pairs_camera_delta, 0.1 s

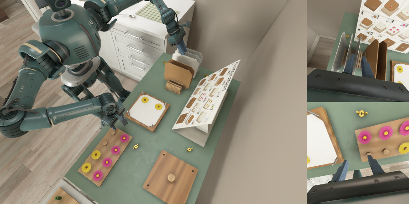R -184 108 812, 1 52 85, -50 74 -44, 58. L 179 -300 920, 50 67 54, -51 74 -45, 22. Base. Camera 1680, -1 -52 -85

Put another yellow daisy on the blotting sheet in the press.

R: position x=-31 y=+37 z=-20 rotation rx=-0.2 ry=-0.3 rz=+0.2 | L: position x=+0 y=+0 z=+0 rotation rx=+0.0 ry=+0.0 rz=+0.0 grip=+1 | base forward=+0 left=+0 turn_left=+0.0
